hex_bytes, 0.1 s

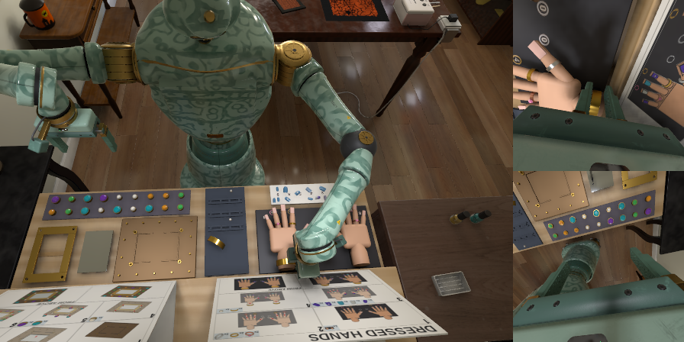R -389 637 397, 0 100 0, -100 0 -5, 110. L 163 838 161, 0 100 0, 7 0 -100, 22. Base. Camera 1682, 5 88 47, 100 -5 0

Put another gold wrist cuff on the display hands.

8008008008008008000008077FD7B1800800800CBB800800800
